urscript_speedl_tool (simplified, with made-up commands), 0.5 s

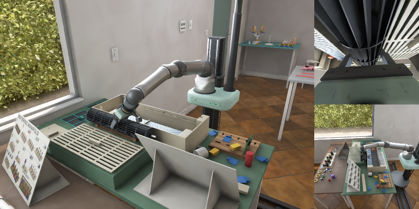R -220 570 1080, -47 81 34, -58 0 -81, 78. Base. Camera 688, -1 40 92, 100 2 0

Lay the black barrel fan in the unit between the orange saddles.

speedl(in_tool([-0.023, -0.004, -0.034, 0.00, -0.01, 0.00]), a=5)
rq_move(98)
set_base([0.000, 0.000, 0.000])
